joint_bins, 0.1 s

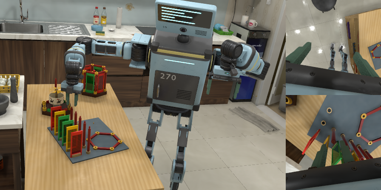R joints 100 90 -88 102 -92 83 13, 378 -547 193, 0 0 -100, 1 100 0, 34. L joints 125 29 -76 71 -83 115 -134, 549 212 460, 0 0 -100, 0 -100 0, 110. Torso joints 463. Base. Camera 1977 6 1025, -91 -9 -41, -15 98 11

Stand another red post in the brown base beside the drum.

127 128 127 128 128 126 128 79 128 128 128 128 128 128 128 255 128 128 128 128
